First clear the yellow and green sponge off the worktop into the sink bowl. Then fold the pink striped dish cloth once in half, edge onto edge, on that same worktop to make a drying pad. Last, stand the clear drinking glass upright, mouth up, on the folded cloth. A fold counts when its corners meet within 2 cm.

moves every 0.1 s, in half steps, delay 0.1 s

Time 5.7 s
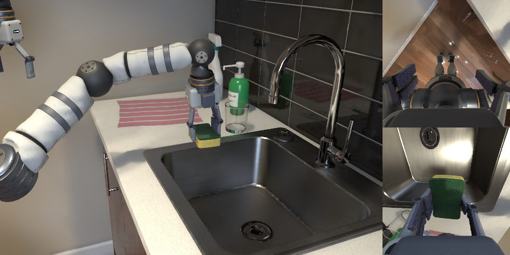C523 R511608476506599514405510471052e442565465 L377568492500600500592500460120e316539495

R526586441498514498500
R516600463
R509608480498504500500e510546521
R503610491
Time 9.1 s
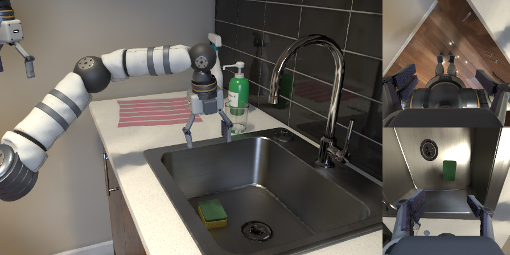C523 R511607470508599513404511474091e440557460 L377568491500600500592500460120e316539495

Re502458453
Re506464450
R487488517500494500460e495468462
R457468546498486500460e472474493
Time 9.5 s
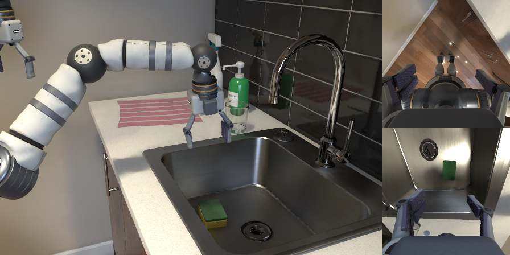C523 R511607471508599513404511473091e440550451 L377568492500600500592500460120e316539495

R430456575496478499460
R414472588494472499500
R411488593496470501500
R413498594496470503460
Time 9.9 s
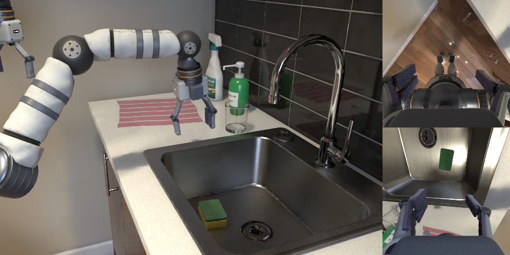C523 R497601485507599511410511458065e428547457 L377568492500600500592500460120e316539495

R413502592496472503478
R409504595496470503500
R409502595496470501500
R411502593496470501500
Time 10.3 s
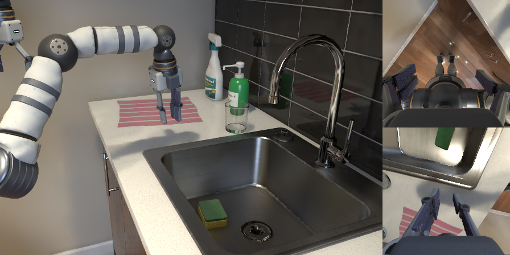C523 R479601504505599509420509440030e418548464 L377568492500600500592500460120e316539495

R411502593496470501500
R413504592496470503500
R413506594496472503500
R415512592498474502500
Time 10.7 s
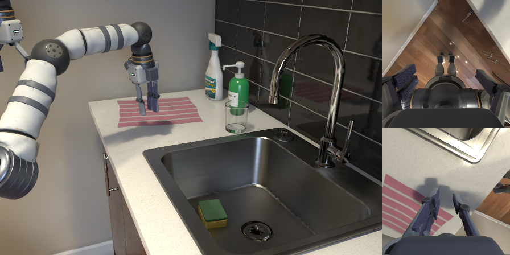C523 R461601522503600506434507425030e414554470 L377568492500600500592500460120e316539495

R419522585500480500500
R430540573502486502500
R444552561
R458560548
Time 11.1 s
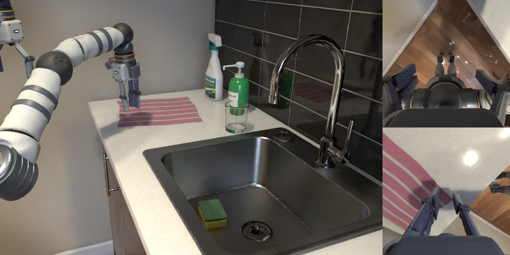C523 R444608539503600506444506417030e412563477 L377568492500600500592500460120e316539495

R473556533
R487546517500500502500
R497530505
R500514502
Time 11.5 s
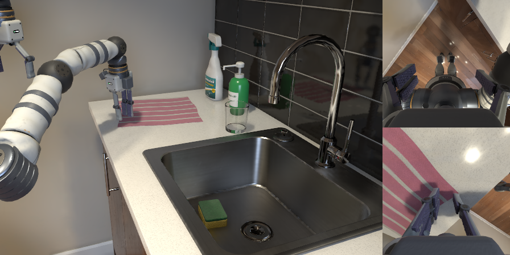C523 R440617544502600506444506417030e410567480 L377568492500600500592500460120e316539495

R500504502500500500500
R500500500
hold
hold
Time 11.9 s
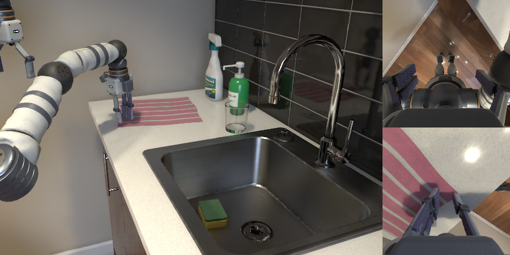C523 R440618544502600505444506417030e410568480 L377568492500600500592500460120e316539495

R502506500
R504514501
R504518501
R502516502
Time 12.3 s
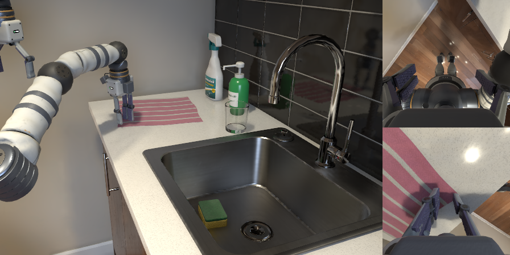C523 R441620544502600505444505417030e411568480 L377568492500600500592500460120e316539495

R502512500
R500508500
R500508500
hold
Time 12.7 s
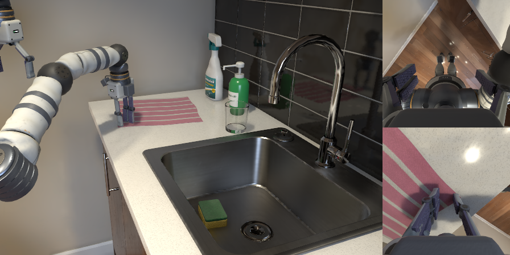C523 R441621544502600506444506417030e410568480 L377568491500600500592500460120e316539495

hold
hold
R504508489500496500500
R508508476498488500500e496472487
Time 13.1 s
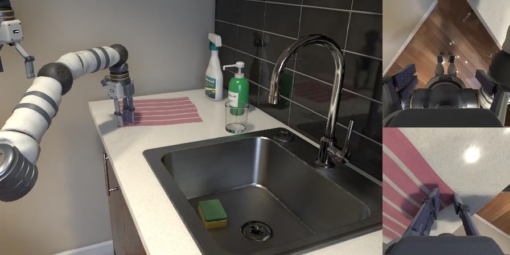C523 R441621543501600505445505417030e410568480 L377568492500600500592500460120e316539495

R511508459494482501500
R513506449494478501500e496456474
R514506443494478501500
R514506443492478501500
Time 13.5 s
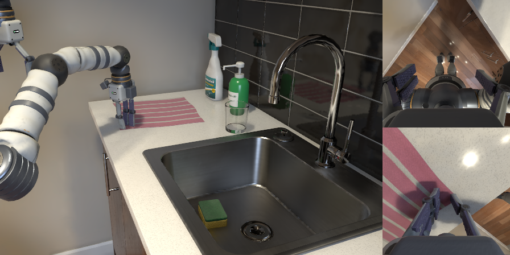C523 R444622534501600503457503410029e409559475 L377568492500600500592500460120e316539495

R512506453494486501500
R508506464496494501493
R506506475
R503506483496500501490
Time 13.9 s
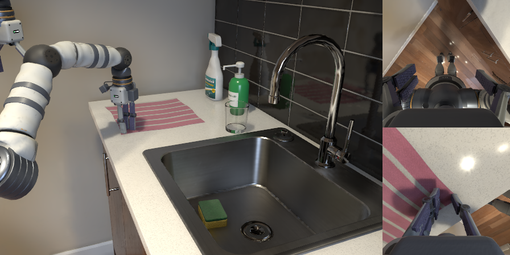C523 R445622527500600501463501407029e407555472 L377568491500600500592500460120e316539495

R502506489496500501490
R503506491498500500490
R502508489498500500490
R501506492500500500497
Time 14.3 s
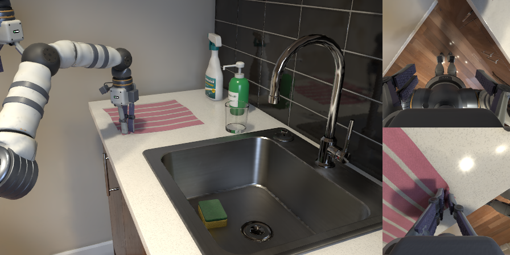C523 R446622525500600500463500407010e407554471 L377568491500600500592500460120e316539495

R501506492
R501506492498500500495
R502508489
R502508489
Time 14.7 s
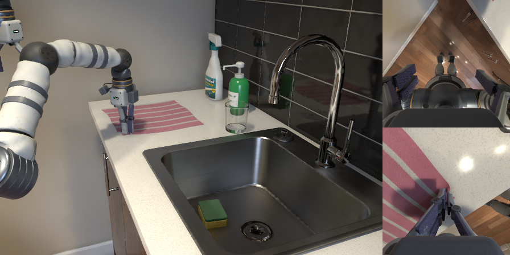C523 R446622524500600500463500407002e406553470 L377568492500600500592500460120e316539495

hold
hold
hold
R506490511
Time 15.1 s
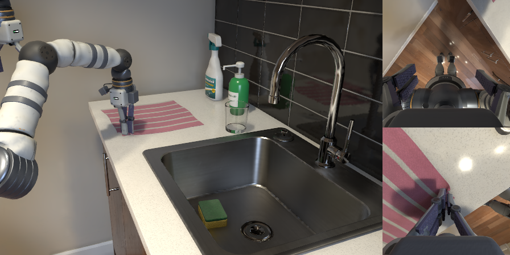C523 R446622523500600500463500407002e406553470 L377568492500600500592500460120e316539495

R512480522
R516470536504498499500
R516468544508496499500
R518470556513490494500
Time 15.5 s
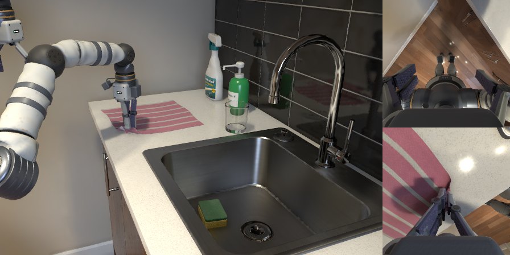C523 R448617529501600501464501407002e411556472 L377568491500600500592500460120e316539495

R520478566519486491500
R519486574524482488500
R516488580528478487500
R514490583530476485500
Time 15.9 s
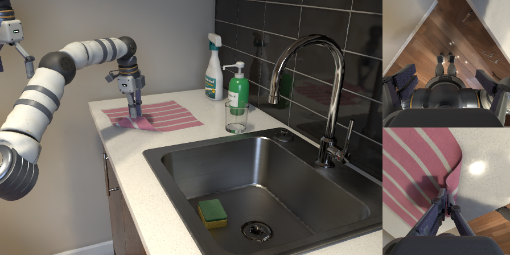C523 R452613543507599516476517404002e416561475 L377568491500600500592500460120e316539495

R512492583531474482500
R507496584531470478500
R501498587532466476500
R495500586532464474500
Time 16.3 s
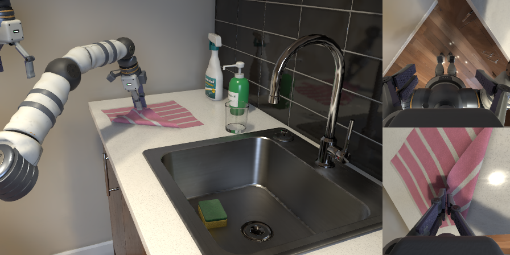C523 R453612560514592537499537407002e417566478 L377568491500600500592500460120e316539495

R490500581530462472500
R478500571523458472500
R467500556515452471500
R454500538505448471500
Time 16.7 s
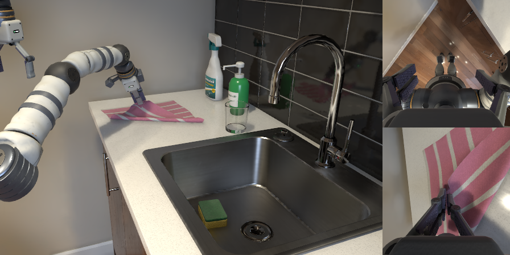C523 R448612575516581556537548420002e415568479 L377568492500600500592500460120e316539495

R445500524497444470500
R441498512493446471500
R440500506493448473500
R443502502494450475500
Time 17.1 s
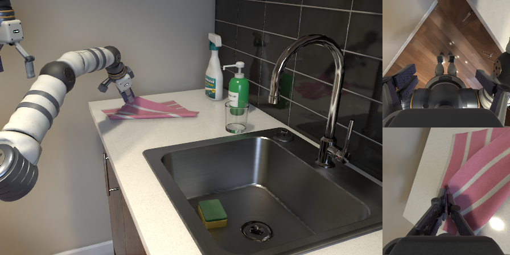C523 R438612577512581558569536437002e411566479 L377568492500600500592500460120e316539495

R447502499494454479500
R450502494497458482500
R452502494497462484500
R462502494498468488500
